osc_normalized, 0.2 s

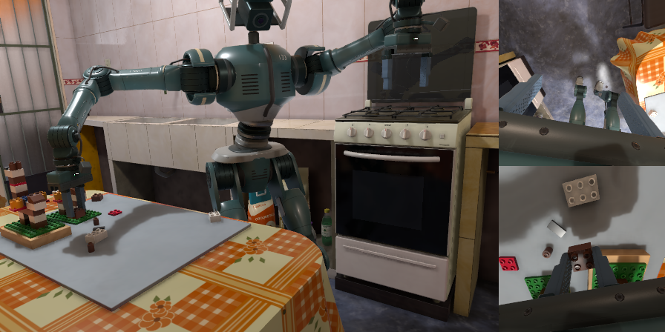R 169 -629 81, 0 0 -100, 72 -69 0, 30. L 515 213 373, 0 0 -100, 0 -100 0, 110. Base. Camera 1267 -522 411, -91 35 -23, 37 93 -6

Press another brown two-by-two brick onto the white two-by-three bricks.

[-0.210, -0.054, 0.169, -0.005, -0.004, -0.042, 0.99, 0.000, 0.000, 0.000, 0.000, 0.000, 0.000, -1.00, 0.000, 0.000, 0.000]
